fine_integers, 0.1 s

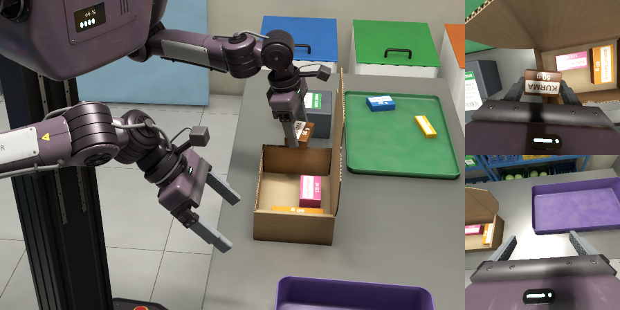R 491 -79 228, 59 39 -71, 55 -83 0, 110. L 325 356 122, 19 18 -97, 34 -93 -11, 69. Base. Camera 1061 -741 944, -54 63 -56, 76 65 0
49083,-7853,22845,-25992,-7858,-10720,11000,32500,35578,12215,-29325,-4969,-3225,6883,0,0,0

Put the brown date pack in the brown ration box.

49073,-7869,22852,-25984,-7854,-10729,11000,33664,30220,11573,-29411,-7528,-3161,5906,-21,5,1
